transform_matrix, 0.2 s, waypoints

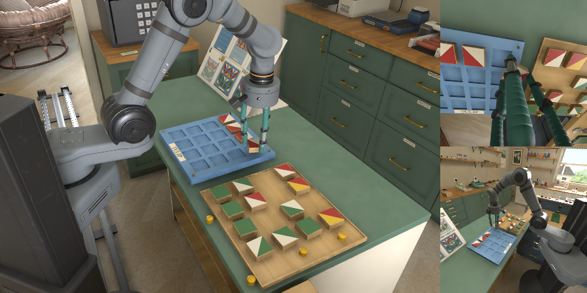R 426 -360 73, 0 0 -100, 18 -98 0, 54. Base. Camera -411 -568 671, 76 29 -58, 36 -93 0
matrix: 0.984 0.179 -0.001 0.426 0.179 -0.984 0.003 -0.360 -0.001 -0.004 -1.000 0.073; gripper: 0.054
base: 0.000 0.000 0.000

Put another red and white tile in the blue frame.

matrix: 0.910 0.415 0.009 0.448 0.415 -0.910 0.000 -0.351 0.008 0.004 -1.000 0.070; gripper: 0.044
